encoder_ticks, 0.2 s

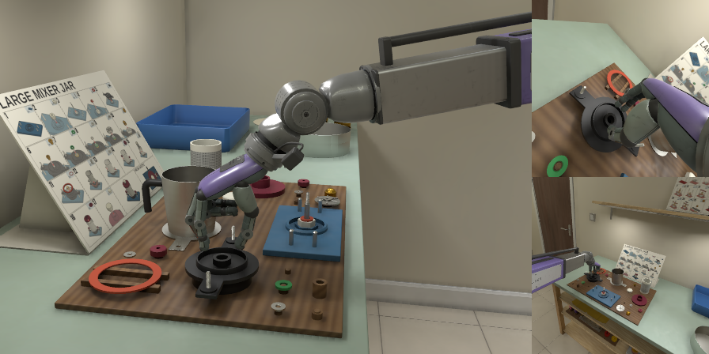R joints -16 80 166 -5 -43 8, 770 206 76, 0 0 -100, 98 17 0, 37, tips 15 21 122, 24 73 123, 6 74 123, -9 31 79, -18 32 71. Torso joints 694. Base. Camera 600 928 406, 14 -94 -30, -99 -15 2
1871,2953,166,1991,1563,2141,37,15,21,122,24,73,123,6,74,123,-9,31,79,-18,32,71,694,0,0,2048

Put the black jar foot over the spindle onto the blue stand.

1871,2941,167,1990,1576,2142,34,15,23,122,24,70,123,6,72,123,-9,31,78,-17,33,71,694,0,0,2048
